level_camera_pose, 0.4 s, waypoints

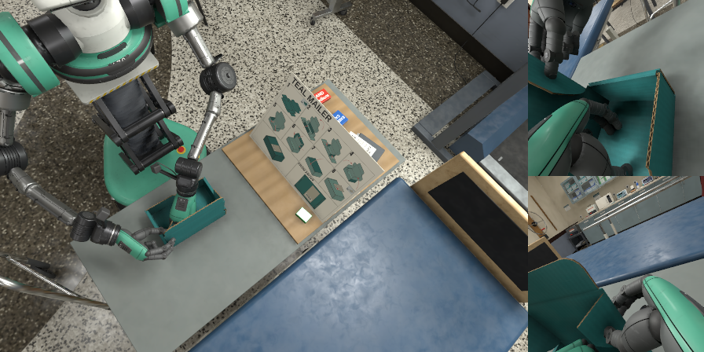R -162 1004 203, 79 45 42, 47 1 -88, 17, tips 14 32 124, 23 62 125, 6 67 125, -10 40 63, -21 39 57. L -141 1124 290, 6 100 -2, 25 1 97, 49, tips 14 -15 124, 24 -78 125, 6 -78 125, -10 -41 63, -22 -40 57. Base. Camera 1141, 11 92 37, 99 -12 0
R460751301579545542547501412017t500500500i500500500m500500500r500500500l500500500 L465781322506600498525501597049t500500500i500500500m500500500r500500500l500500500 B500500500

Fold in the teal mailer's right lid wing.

R460751300579545542547501412001t501507498i500498500m500499500r500500499 L466784323507600499525499597048t501499501i499500500l500500501
